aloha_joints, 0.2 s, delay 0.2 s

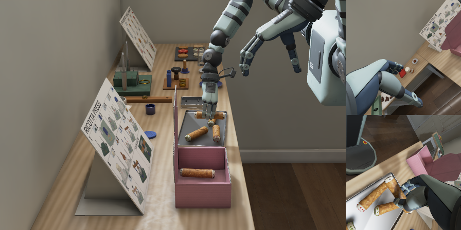R joints 128 44 9 111 7 -19 -123, 418 -266 949, 12 -17 -98, 1 99 -17, 18, tips 13 24 104, 17 55 105, 3 56 104, -10 53 102. L joints 166 1 -84 98 -78 -37 -11, 334 466 1349, 0 0 -100, -100 0 0, 81, tips 13 10 103, 18 -89 104, 3 -89 105, -11 -90 102. Torso joints 839. Base. Camera 491 1387 1638, 3 -92 -39, -100 -3 -2
[2.891, 0.021, -1.472, 1.705, -1.353, -0.652, -0.194, 1.00, 0.013, 0.010, 0.103, 0.018, -0.089, 0.104, 0.003, -0.089, 0.105, -0.011, -0.090, 0.102, 2.230, 0.762, 0.165, 1.942, 0.121, -0.336, -2.146, 0.23, 0.013, 0.024, 0.104, 0.017, 0.055, 0.105, 0.003, 0.056, 0.104, -0.010, 0.053, 0.102, 0.839, 0.000, 0.000, 0.000]

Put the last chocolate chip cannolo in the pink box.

[2.891, 0.022, -1.473, 1.705, -1.353, -0.652, -0.195, 1.00, 0.013, 0.010, 0.103, 0.018, -0.089, 0.104, 0.003, -0.089, 0.105, -0.011, -0.090, 0.102, 2.167, 0.559, 0.370, 2.043, 0.142, -0.169, -1.883, 0.05, 0.013, 0.034, 0.101, 0.017, 0.050, 0.104, 0.003, 0.055, 0.104, -0.010, 0.051, 0.102, 0.840, 0.000, 0.000, 0.000]
